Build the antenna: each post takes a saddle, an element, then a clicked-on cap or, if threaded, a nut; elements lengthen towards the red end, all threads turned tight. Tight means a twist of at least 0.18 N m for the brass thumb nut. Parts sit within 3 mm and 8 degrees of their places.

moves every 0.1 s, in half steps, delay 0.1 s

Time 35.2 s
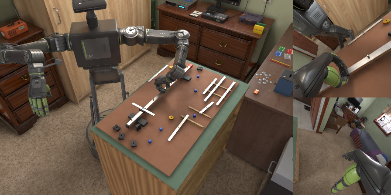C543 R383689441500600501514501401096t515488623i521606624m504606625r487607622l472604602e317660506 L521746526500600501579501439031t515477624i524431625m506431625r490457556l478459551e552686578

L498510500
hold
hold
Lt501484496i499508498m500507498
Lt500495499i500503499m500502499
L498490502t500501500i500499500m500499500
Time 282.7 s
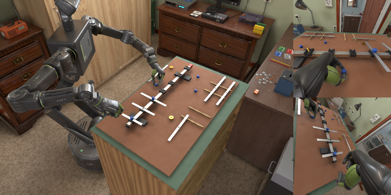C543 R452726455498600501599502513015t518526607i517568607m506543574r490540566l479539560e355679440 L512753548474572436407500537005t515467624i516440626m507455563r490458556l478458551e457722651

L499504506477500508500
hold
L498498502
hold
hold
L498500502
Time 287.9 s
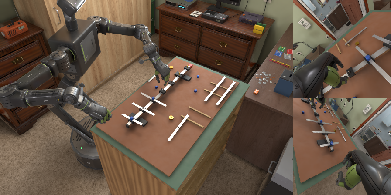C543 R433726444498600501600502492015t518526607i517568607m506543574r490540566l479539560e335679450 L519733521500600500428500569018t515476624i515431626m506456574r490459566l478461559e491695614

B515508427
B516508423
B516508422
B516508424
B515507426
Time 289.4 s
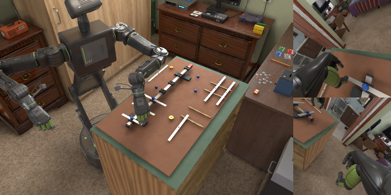C543 R373726438499600502578502437015t518526607i517568607m506543574r490540566l479539560e295679498 L487733454500600500479500598018t515476624i515431626m506456574r490459566l478461559e516695546

hold
Lt500503501i501496501m500500503
Lt500513502i502485502m499498518
Lt500526501i504474501m498478541
Lt500530498i507471498m497448545
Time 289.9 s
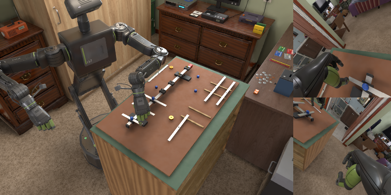C543 R373726438499600502578502437015t518526607i517568607m506543574r490540566l479539560e295679498 L487733454500600500479500598031t515484626i516420627m506456587r490459566l478461559e516695546

Lt500523497i506480497m501447529
Li505490497m502463508
Lm502482500
Lm501491500
hold
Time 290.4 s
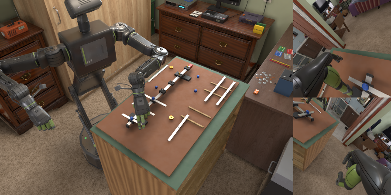C543 R373726438499600502578502437015t518526607i517568607m506543574r490540566l479539560e295679498 L487733454500600500479500598096t515512623i524398626m506395625r490459566l478461559e516695546

L501498508500502500500t500490501i500508500m500513500
L506500519500506500500t500489501i500509500m500512500
L511500539500512500500t500486501i500509500m500512500
L517502560500520500500t500488500i500509499m500512500
L523504581500526500500t500488500i500510500m500512500
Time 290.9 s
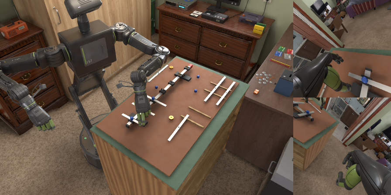C543 R373726438499600502578502437015t518526607i517568607m506543574r490540566l479539560e295679498 L489733462501600500488500599072t515496625i524410626m506410625r490459566l478461559e521696553

L527506595500532500500t500488500i500510500m500512500
L529508604500536502500t500489500i500511500m500512500
L530508608500538502500t500490500i500511500m500505500
L531510612500538500500t500498500i500505500m500505500e531490616
L531510614500538500500t500498500i500503500m500503500
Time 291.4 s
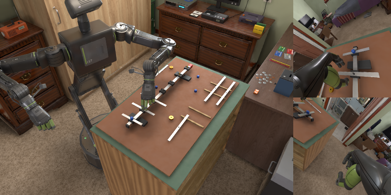C543 R373726438499600502578502437015t518526607i517568607m506543574r490540566l479539560e295679498 L496736490500600499521501598041t515481625i524426626m506425625r490459566l478461559e532697583

L531510612502538502500i500502500m500502500
L533510612502540502500t500494499i500505499m500503499r500500498l501500499
L533512612500540502500t500499500i500501500m500501500r500500501l501500500
L531516612500538500500t500499500i500499500r500500501
L530520610502538500500l500500501
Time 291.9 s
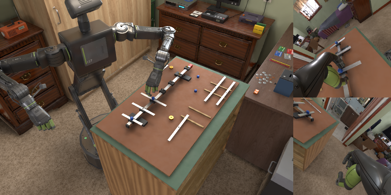C543 R373726438499600502578502437015t518526607i517568607m506543574r490540566l479539560e295679498 L504739521500600499555501584036t515479624i524428626m506428625r490460566l479461559e532693613

L530524606502538502500
L528526597502534502500
L526528585502528500500
L520524565500522500500
L512518545500516500500
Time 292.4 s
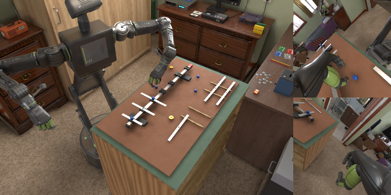C543 R373726438499600502578502437015t518526607i517568607m506543574r490540566l479539560e295679498 L511746545500600500576501565037t515479624i524428626m506428625r490459566l479461560e526687631

L507510525502510500500
L504504511
hold
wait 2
L500498500
hold
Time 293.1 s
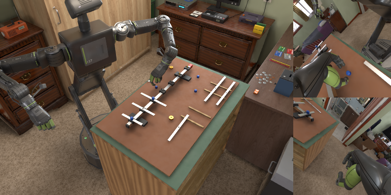C543 R373726438499600502578502437015t518526607i517568607m506543574r490540566l479539560e295679498 L512748549500600501579500561037t515479624i524428626m506428625r490459566l479461560e525686633

L500498498
hold
L500500498
hold
hold
L500512502t500495500i500505500m500505500
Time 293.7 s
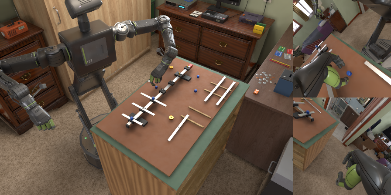C543 R373726438499600502578502437015t518526607i517568607m506543574r490540566l479539560e295679498 L511748548500600501579500561037t515479624i524428626m506428625r490459566l479461560e525686632

L500526502
L500532500t500495500i500506500m500505500
L500530500t500496500i500506500m500505500
L500524500t500496500i500506500m500505500
L500516500t500496500i500506500m500505500
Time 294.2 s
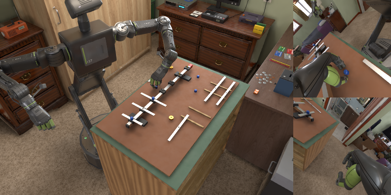C543 R373726438499600502578502437015t518526607i517568607m506543574r490540566l479539560e295679498 L512755548500600501579500561022t515473624i524436626m506435625r490459566l479461560e526688631

L500510502t500496500i500506500m500505500
L500504502t500496500i500506500m500505500
Lt500496500i500506500m500505500
L500500500t500501500i500501499m500505500
Lt500496499i499504499m500502499
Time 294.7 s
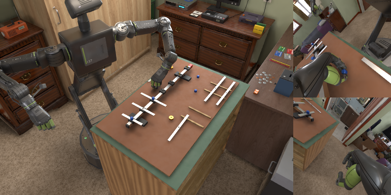C543 R373726438499600502578502437015t518526607i517568607m506543574r490540566l479539560e295679498 L511757548500600501579500561012t515469625i524442626m506442626r490459566l479461560e526689631

Lt501489497i499506498m500503498r500500498l500500498
L500498502t501485496i499507498m500504497r500500497
L500496502t501488497i499506498m500504498l501500497
L500490500t501490497r500500497
L500484498r500500497l501499497
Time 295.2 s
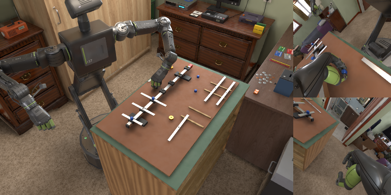C543 R373726438499600502578502437015t518526607i517568607m506543574r490540566l479539560e295679498 L512757548500600501579500561010t515468624i524443626m506442625r490460563l479461557e526689631

L496474487500496500500r500500497
L489464472500490500500
L480458445500480500500r500500497l500500498
L472454424500472500500e518510456
L467454408498466500500
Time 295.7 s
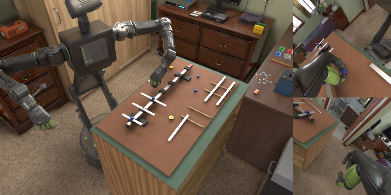C543 R373726438499600502578502437015t518526607i517568607m506543574r490540566l479539560e295679498 L508748539500600501572500570010t515468624i524443626m506442625r491460559l479460554e528690625

L464456401498462500500t502490497r499499498l500499498
L463462397500462500500
L463466397500460500500t502488496i498507497m499505497
L463474397498460500500t502486496i498508497r500499499l500499499
L461480399498460500500m500506498
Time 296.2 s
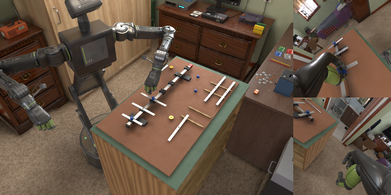C543 R373726438499600502578502437015t518526607i517568607m506543574r490540566l479539560e295679498 L499738511500600501543499590010t515468624i524443626m506443625r490459557l478459551e533695600

L462482403500462500500m500505498r500498499
L468484414500466500500t501486496
L479488439500474500500
L487492464498484500500
L494496487
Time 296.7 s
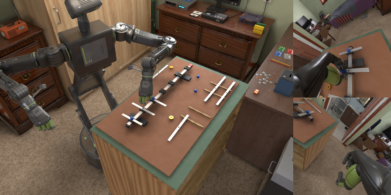C543 R373726438499600502578502437015t518526607i517568607m506543574r490540566l479539560e295679498 L491734488500600501515499599009t515467624i524443626m506443625r490457556l478458551e531697577

hold
hold
hold
hold
hold
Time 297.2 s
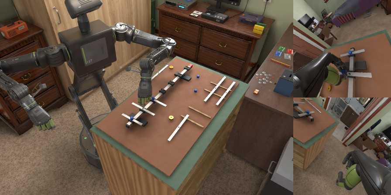C543 R373726438499600502578502437015t518526607i517568607m506543574r490540566l479539560e295679498 L490734487500600500513500599009t515467624i524443626m506443625r490457556l478458551e531697576

hold
L501498506
hold
hold
hold
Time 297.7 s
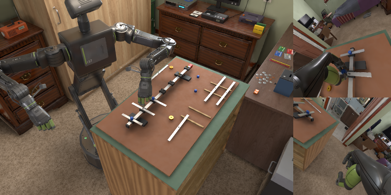C543 R373726438499600502578502437015t518526607i517568607m506543574r490540566l479539560e295679498 L490734487500600500514500599009t515467624i524443626m506443625r490457556l478458551e531697577

L500506502
L500512502e500498500
L500520502
L500526502500498500500
L501528504
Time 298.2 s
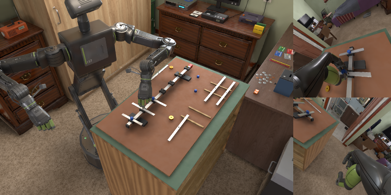C543 R373726438499600502578502437015t518526607i517568607m506543574r490540566l479539560e295679498 L490739487500600500513500599009t515467624i524443626m506443625r490457556l478458551e531699577

L501524504
L500518502
L500510502
hold
hold
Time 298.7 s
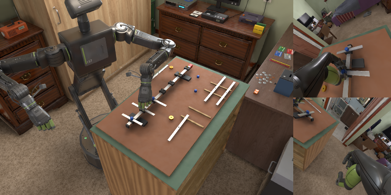C543 R373726438499600502578502437015t518526607i517568607m506543574r490540566l479539560e295679498 L490743487500600500513500599009t515467624i524443626m506443625r490457556l478458551e530701577

L501500504500502500500t500493498i499504498m500503499
Lt500501500i500501500m500501500
L500498502t500502500i500498500m500498500
L500496502500498500500t500504500i500496500m500496500
L501488504t500505500i500491500m500493500r500501502l500501501
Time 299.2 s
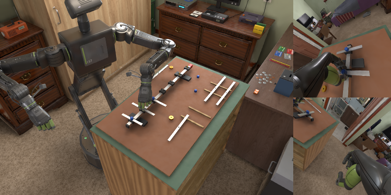C543 R373726438499600502578502437015t518526607i517568607m506543574r490540566l479539560e295679498 L490743487500600501513499599013t515469624i525442626m506441625r490457556l478458551e530701577

L501480504t500504500i499492500m500494500r500503503l501503503
L500478502t500501500i499496500r500501505l500501504
L498480502500502500500t500499500r500501504l500501503
L499486504i500501500l500499504
Lt500499500r500500502l501501504
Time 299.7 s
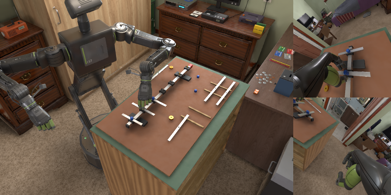C543 R373726438499600502578502437015t518526607i517568607m506543574r490540566l479539560e295679498 L490738487500600501514499599023t515472624i524434626m506435625r490459561l478460555e531699577

Lr500500502l501501504
Lr500500502
L500498500t500495500i500506500m500505500r500501503
L501500494
L500500490i500507499m500505500r500500502
L499500494t500496500i500506499m500505500
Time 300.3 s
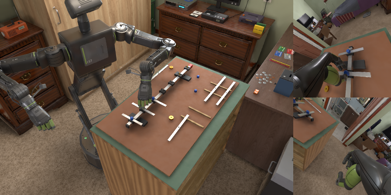C543 R373726438499600502578502437015t518526607i517568607m506543574r490540566l479539560e295679498 L490739486500600501514499599014t515468624i524440626m506439625r490460565l479461559e530699575

L500500500t500496500i500504500m500505500
Lt500496500
L501500504t500496499i499501499m500502499
L501502504t501487496i499506498m500506498r500500498l500500498
L500504502t500496499i500502499m500502499r500500499l500499500
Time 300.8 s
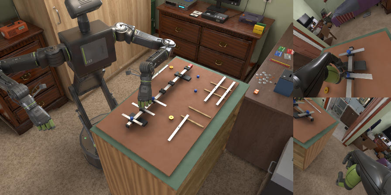C543 R373726438499600502578502437015t518526607i517568607m506543574r490540566l479539560e295679498 L490739485500600501514499599003t515463624i524445625m506444625r490460566l479461559e530699575

L500504502t501491497i499504499m500504498r500500498l500499498
L500504502t499505502i500497501m500497501r500500501l500500501
Lt499506502
Lt499507503
Lt499507502
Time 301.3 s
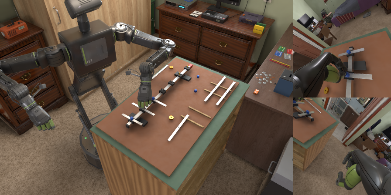C543 R373726438499600502578502437015t518526607i517568607m506543574r490540566l479539560e295679498 L490739485500600500514500599000t515458623i523445625m506445625r490460565l478461559e530699575

Lt499507502
hold
L503508506t499507502
L503516506
L501526506
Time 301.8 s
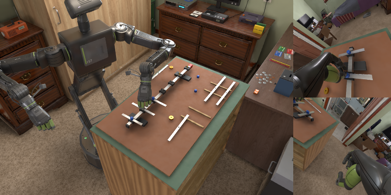C543 R373726438499600502578502437015t518526607i517568607m506543574r490540566l479539560e295679498 L490739485500600500514500599001t515461624i523444625m506444625r490460566l478461559e530699575

L503534506
L503540508t499508502
L503542506t499509502
Lt499510502
Lt500511502
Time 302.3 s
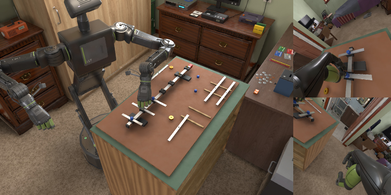C543 R372726439499600501578501437015t518526607i517568607m506543574r490540566l479539560e295679498 L489739485500600499514501599000t514459624i523444625m506444625r490460566l478461559e530700575

hold
L505538505t500520502i500492500m500492500
L505528505t500525502i500489500m500489500
L505514505t500527502
L503492508t500528503
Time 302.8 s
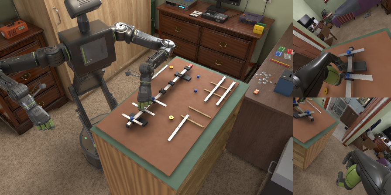C543 R373726438499600502578502437015t518526607i517568607m506543574r490540566l479539560e295679498 L490740484500600500514500599018t515467622i523435625m506435625r490460566l478461559e530700575

L502472510t500524503
L501458506t500497500
L499468504t500487500
L498484502t500486499
Lt500491499
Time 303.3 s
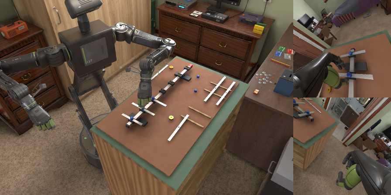C543 R373726438499600502578502437015t518526607i517568607m506543574r490540566l479539560e295679498 L490734485500600501514499599030t515479625i523433625m506434625r490460566l478461559e530697575

Lt500496500
hold
hold
Lt500505501i500493502m500505497
Lt500517502i498480503m499517485
Lt500530500i497469500m499522467
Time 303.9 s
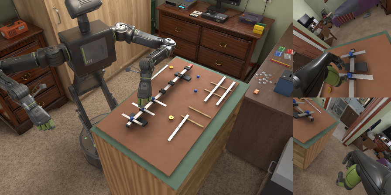C543 R373726438499600502578502437015t518526607i517568607m506543574r490540566l479539560e295679498 L490733485500600501514499599032t515479626i523424628m505441619r490460566l478461559e530697574

Lt500532497i493470496m501516457
Lt500523497m501506471
Li495492497m501501487
Li498498499m500500495
Lm500499496
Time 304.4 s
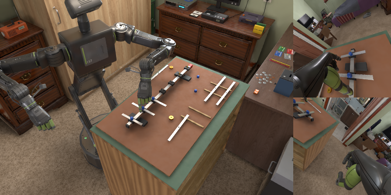C543 R373726438499600502578502437015t518526607i517568607m506543574r490540566l479539560e295679498 L490733485500600501514499599071t515512623i515395624m506457577r490460566l478461559e530697574

Lt500498501i500502501
L506500501500498500500t500485501i500517499
L512502498500492500500t500484499
L521506494500488500500t500487498i500513495
L528510489500484500500t501492493i501513484e500498498
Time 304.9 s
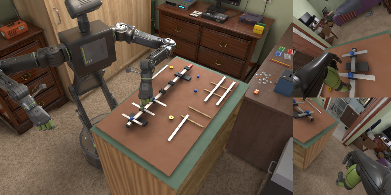C543 R373726438499600502578502437015t518526607i517568607m506543574r490540566l479539560e295679498 L493734484500600501509499600047t515496623i515412622m506456574r490460566l478461559e530697574

L538512485500476498500t501489486i501511485
L545514482500472498500t501490486i501509490
L555518478500468498500t501489489i500502497
L560520475500464498500t500496496i500504500
L564522474500462498500t500496499
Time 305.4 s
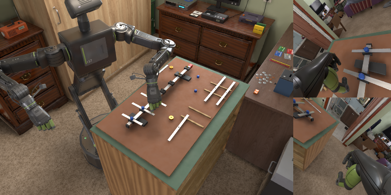C543 R373726438499600502578502437015t518526607i517568607m506543574r490540566l479539560e295679498 L506739478501600501481499598025t517481607i516426608m506456574r490460566l478461559e529699572

L564522474500462498500t500498499i501503499m500500499
L564522472500462498500t500491498i501508497m500500497r500500498l501500498
L566522472499460496500t500499499i501503499m500500499r499500500l501500500
L564520472499460496500t501495499i501506499m500500498r500500498l500500498
L564520472500462498500t500503501i499495502m500500502r500500501l500500501e483500462
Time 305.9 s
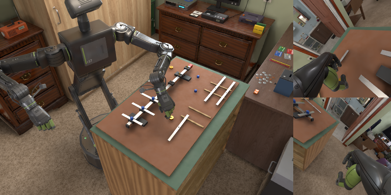C543 R373726438499600502578502437015t518526607i517568607m506543574r490540566l479539560e295679498 L524746469502600502446499584017t517476605i518433606m506456572r490460565l479461558e526701564

L560520475500464498500e483496460
L555518478502466498500i499495501r500500502
L545514482502472498500
L538510485500476498500
L530508488500482498500
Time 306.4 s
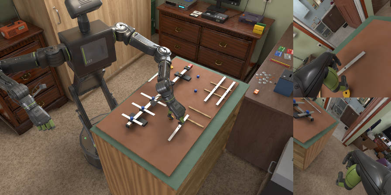C543 R373726438499600502578502437015t518526607i517568607m506543574r490540566l479539560e295679498 L538751463502600504424499565021t516478606i517428608m506456574r490460566l479461559e520701554

L523506494500488498500
L514502497500492498500
hold
L500498502498500500500
hold
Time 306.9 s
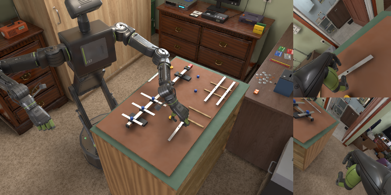C543 R373726438499600502578502437015t518526607i517568607m506543574r490540566l479539560e295679498 L542752462503600504420500559021t516478606i517428608m506456574r490460566l479461559e519701552

Lt500499500i500501500
L500504502t501495500i501505500
L500514502
L498520502i501505500
L500522502i500505500
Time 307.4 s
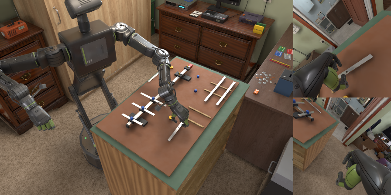C543 R373726438499600502578502437015t518526607i517568607m506543574r490540566l479539560e295679498 L542755461503600504420500560015t517474606i518432608m506456574r490460566l479461559e518702551

L500522502t500499500i500505500
L500522502t500498500i500505500
L501518504t500497500i500505500
L501516504t500496500i500505500
L501512504t500496500i500505500
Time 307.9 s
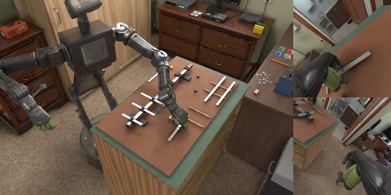C543 R373726438499600502578502437015t518526607i517568607m506543574r490540566l479539560e295679498 L542761461503600504420500560007t517470607i518440608m506456574r490460566l479461559e517705551

L500506502t500496500i500505500
Lt500499500i500501500
Lt501497498i501504498m500500499r500500499l500500499
L500500502t501493496i501507495m500500497r500500497l500500497
Lt501490495i502510494l501500497
Lt501492496m500500497r500500497
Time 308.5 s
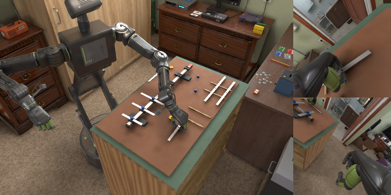C543 R373726438499600502578502437015t518526607i517568607m506543574r490540566l479539560e295679498 L542762461503600504420500560002t518467606i518443607m506456572r490460564l478461558e516706551

Lm500500497r500500497l501499498
L498494502i502509496m500500497l501500498
L500492502t500494497m500500497r500500497l500500498
L501490504i501508496m500500497r500500497l500500498
L499482506500502500500t500495498m500500497l500500498
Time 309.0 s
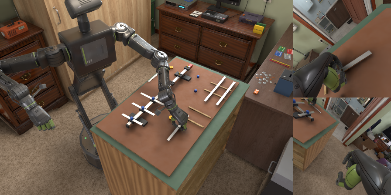C543 R373726438499600502578502437015t518526607i517568607m506543574r490540566l479539560e295679498 L542762461503600504420500560002t518466606i519443608m506456568r490460560l479461554e517705551

L498470509500504500500i501508496m500500497r500499498l500499498
L496458521500514500500m500500497r500499498
L491450540500526500500m500499498l500499499e540480554
L486448557498538502500r499499499l500499499e549480577
L480450569498548502500i501507496m500499499e547480591
